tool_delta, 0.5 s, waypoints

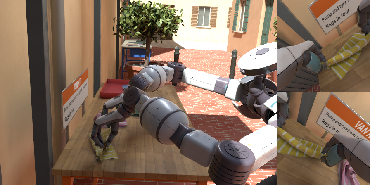R -114 528 1339, -7 100 1, -100 -7 0, 0, tips 22 52 151, 29 71 154, 6 72 153. L -123 526 1107, -7 100 0, 99 6 -8, 0, tips 22 -51 151, 30 -71 154, 6 -69 153. Base. Camera 1459, 1 26 97, 100 -4 0

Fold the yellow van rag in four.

R497516441496501500501t501509497i500492497m500498499 L501487440504500496500t501487495i500510496m500503499 B500500500
